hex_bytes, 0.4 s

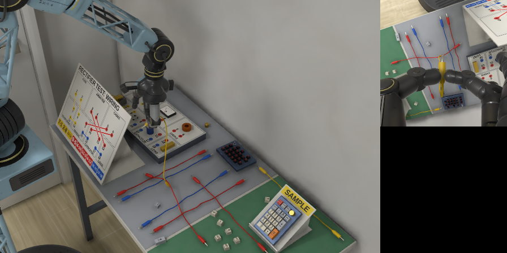R -125 1019 1205, -12 99 -4, -28 0 96, 3, tips 0 -16 158, 30 95 176, 0 11 161, -30 94 176. Base. Camera 1358, 0 65 76, 100 -1 0

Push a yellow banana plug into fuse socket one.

72B9434077F16BC8DEFFF800800800800800800800800800800800800800800800
